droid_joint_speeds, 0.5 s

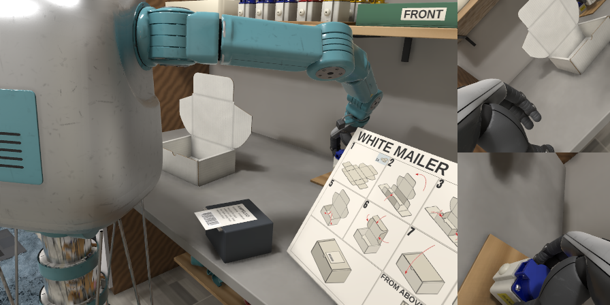R joints 88 76 -115 58 133 -38 -73, 457 -627 881, -1 -25 -97, 86 49 -14, 47, tips 15 16 124, 21 77 125, 4 78 125. L joints 131 79 -148 129 72 -21 9, 405 253 973, 12 -12 -99, -70 70 -17, 35, tips 15 -22 124, 21 -72 125, 4 -72 125. Torso joints 337. Base. Camera -638 -470 1269, 93 17 -33, 18 -98 2

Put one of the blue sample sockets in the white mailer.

[0.48, 0.45, 0.05, 1.06, -1.32, -0.19, 1.58, 0.67, 0.000, 0.000, 0.000, 0.000, 0.000, 0.000, 0.000, 0.000, 0.000, 0.00, 0.00, 0.00, 0.00, 0.00, 0.00, 0.00, 0.63, 0.000, 0.000, 0.000, 0.000, 0.000, 0.000, 0.000, 0.000, 0.000, 0.000, 0.000, 0.000, 0.000]
